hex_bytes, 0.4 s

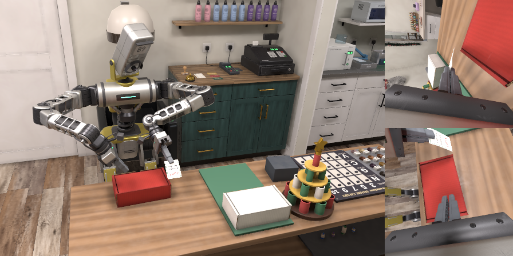R -248 750 1130, 55 82 15, 31 -3 -95, 4. L -68 760 1210, 49 54 -69, -16 83 53, 0. Base. Camera 906, 1 44 90, 100 -3 0

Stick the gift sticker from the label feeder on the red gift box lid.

800800800800800800EFAC1A8D65F38177CD7BBFFF800800800
